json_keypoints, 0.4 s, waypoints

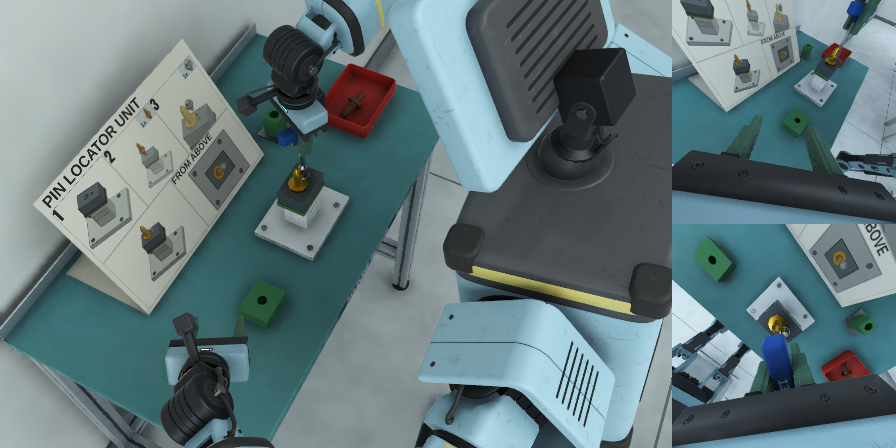R 463 -95 1071, -1 -1 -100, 85 -52 0, 20. L 441 254 1031, 37 -73 -57, -89 -45 0, 60. Base. Camera 87 589 2023, 22 -49 -84, -91 -41 0
{"right": {"points": [463.9, -94.3, 1190.9, 446.2, -84.6, 1071.0, 480.0, -105.4, 1070.9]}, "left": {"points": [396.4, 341.8, 1098.8, 405.3, 235.8, 1030.6, 476.3, 271.6, 1030.6]}, "base": [0.0, 0.0, 0.000]}

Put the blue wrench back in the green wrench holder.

{"right": {"points": [483.6, -126.9, 1211.1, 473.7, -123.1, 1091.2, 491.5, -132.3, 1091.1]}, "left": {"points": [396.1, 341.7, 1099.2, 405.0, 235.6, 1030.9, 476.0, 271.5, 1030.9]}}
